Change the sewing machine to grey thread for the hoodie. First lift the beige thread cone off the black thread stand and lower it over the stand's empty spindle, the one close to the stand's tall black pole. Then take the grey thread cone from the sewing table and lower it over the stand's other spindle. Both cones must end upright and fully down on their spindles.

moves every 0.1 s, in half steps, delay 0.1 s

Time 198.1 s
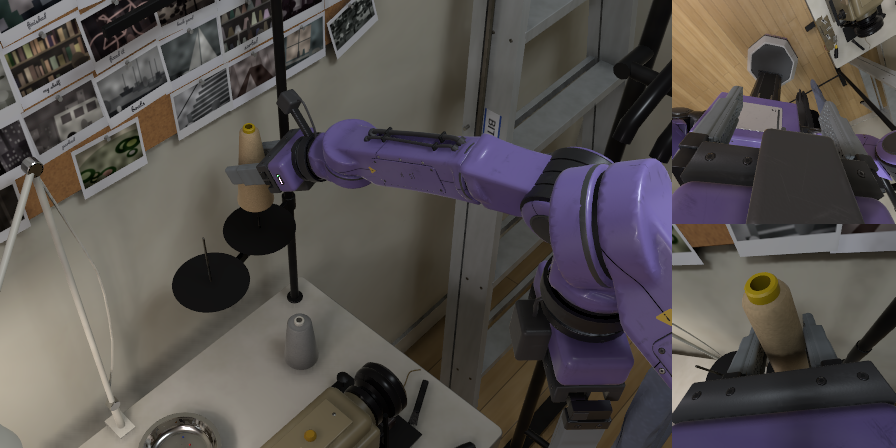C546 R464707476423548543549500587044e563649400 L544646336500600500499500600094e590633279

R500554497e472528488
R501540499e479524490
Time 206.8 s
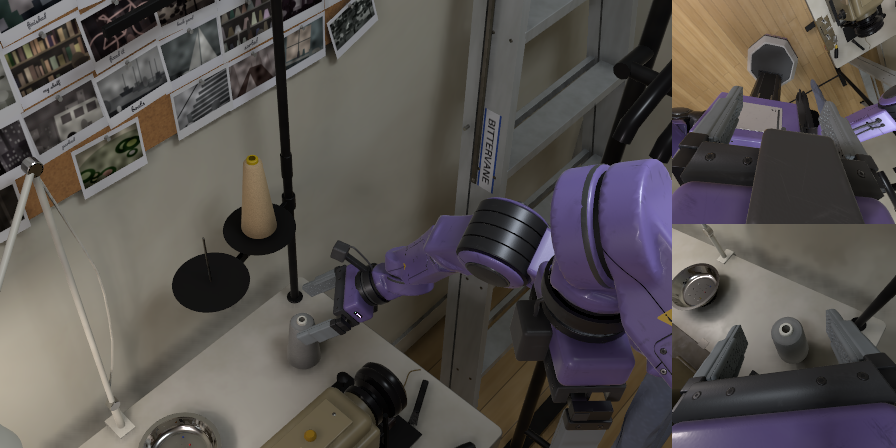C546 R486778460421561506507500600094e550678411 L544646336500600500499500600094e590632279

R494518500
R487538498
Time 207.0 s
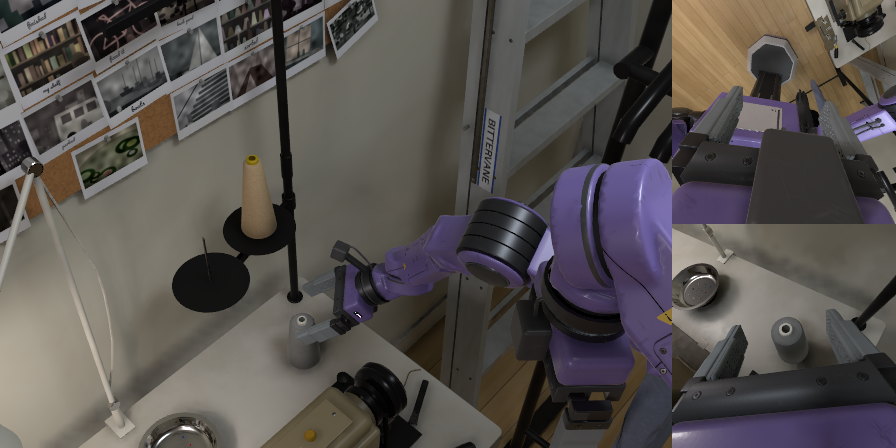C546 R486778460421561506507500600094e550678410 L544646336500600500499500600094e590632279

R484552498
R484552501
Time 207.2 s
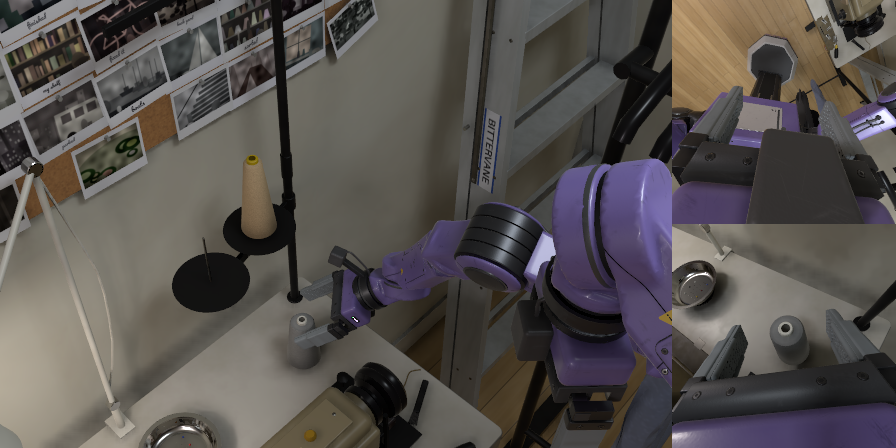C546 R485782460421561506507500600094e550680411 L544646336500600500499500600094e590632279

R486550502e493550504
R487550501e494552503
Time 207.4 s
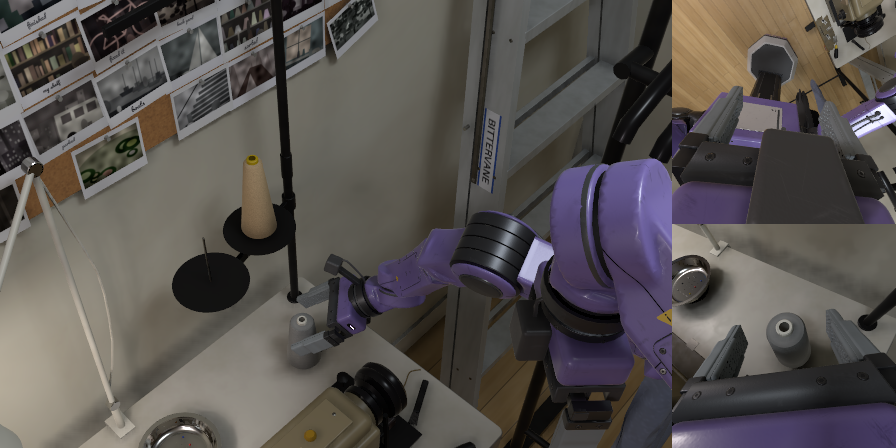C546 R483788460421561506507500600094e549685412 L544646336500600500499500600094e590632279

R486550500e494554500
R486546500
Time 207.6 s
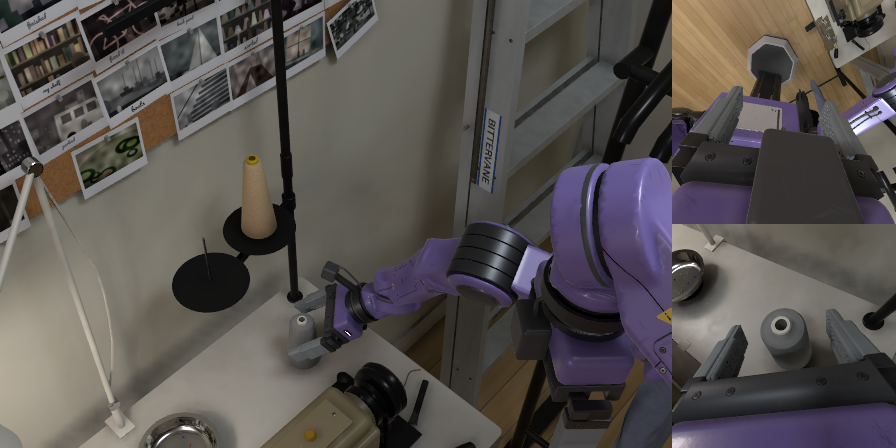C546 R482792460421561506507500600094e549690412 L544646336500600500499500600094e590632279

R490530501
R497514500
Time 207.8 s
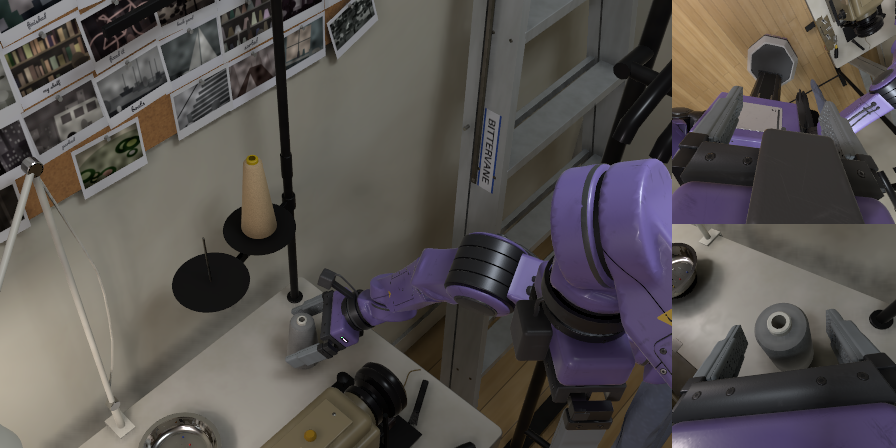C546 R480797460421561506507500600094e548695413 L544646336500600500499500600094e590633280

hold
R501498499500500500460
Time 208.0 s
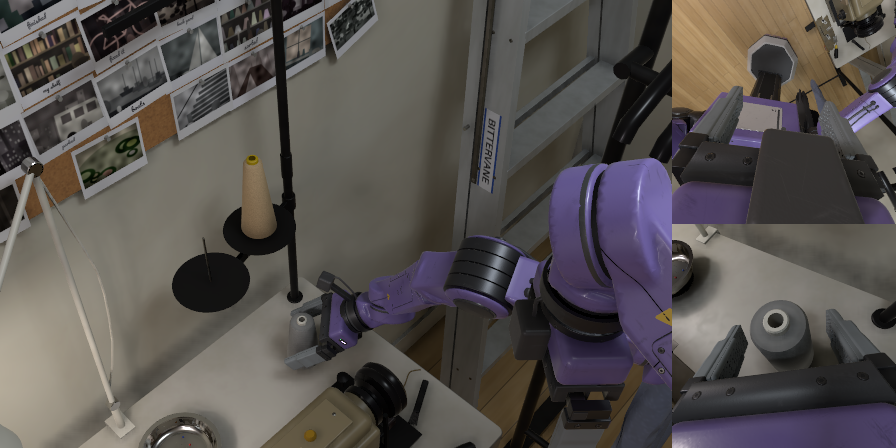C546 R480798460421561506507500600094e548697413 L544646336500600500499500600094e590633279

R500498500500500500460
R500500500500500500461
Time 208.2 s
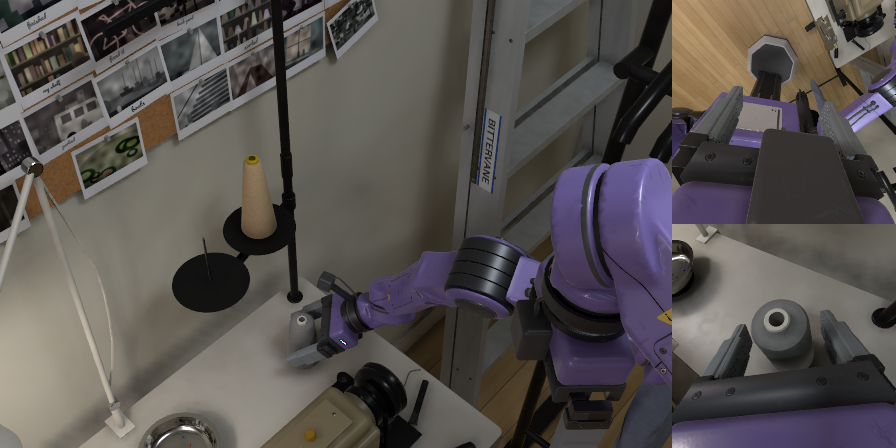C546 R480797460421561506507500600067e548697413 L544646336500600500499500600094e590633279

hold
hold
